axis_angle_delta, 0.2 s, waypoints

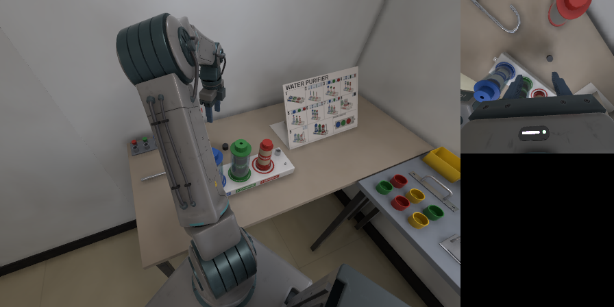R 419 -385 1095, -1 1 -100, 30 -95 -1, 60. Base. Head -52 49. Camera -29 88 1610, 40 -52 -75, -79 -61 0

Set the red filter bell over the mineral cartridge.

position: 3.9 -0.9 -0.2; rotation: -0.01 -0.01 1.00 17.5
base: 0.0 0.0 0.0
head: 0.1 0.0
